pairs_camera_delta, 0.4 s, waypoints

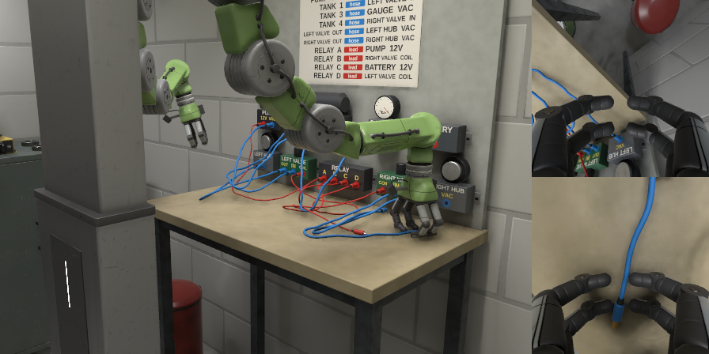R 361 142 1212, 0 98 21, -42 -19 89, 19, tips 18 -18 130, 18 18 130, -18 17 130, -18 -17 130. L -219 -103 1691, 29 93 22, -6 -21 98, 14, tips 19 15 130, 18 -15 130, -18 -15 130, -18 15 130. Base. Camera 395, 0 -98 -21

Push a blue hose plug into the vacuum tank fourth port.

R: position x=-8 y=+3 z=-3 grip=-1 thumb thumb_x=+0 thumb_y=+0 thumb_z=+0 index index_x=+0 index_y=+0 index_z=+0 middle middle_x=+0 middle_y=+0 middle_z=+0 ring ring_x=+0 ring_y=-1 ring_z=+1 | L: position x=+0 y=+1 z=+0 rotation rx=+0.1 ry=-0.1 rz=-0.1 grip=-1 thumb thumb_x=+0 thumb_y=+0 thumb_z=+0 index index_x=+0 index_y=-1 index_z=+0 middle middle_x=+0 middle_y=+0 middle_z=+0 ring ring_x=+0 ring_y=+1 ring_z=+0 | base forward=+0 left=+0 turn_left=+0.0
